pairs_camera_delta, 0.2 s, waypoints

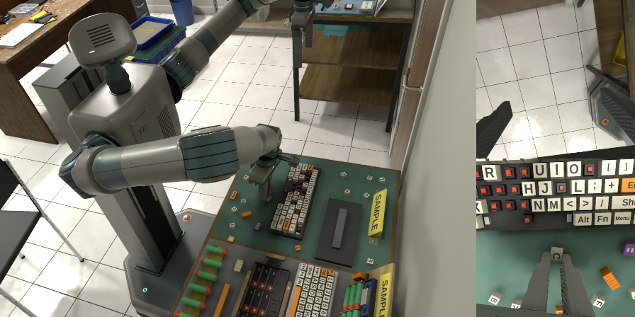R 87 116 1211, 4 67 74, -50 66 -56, 14. L 234 -374 1333, 13 70 70, -38 69 -62, 128. Base. Camera 972, -13 -70 -70

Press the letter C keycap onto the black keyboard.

R: position x=+25 y=-36 z=-21 rotation rx=-4.4 ry=-23.3 rz=-23.3 grip=-3 | L: position x=+0 y=+0 z=+0 rotation rx=+0.0 ry=+0.1 rz=-0.1 | base forward=+0 left=+0 turn_left=+0.0
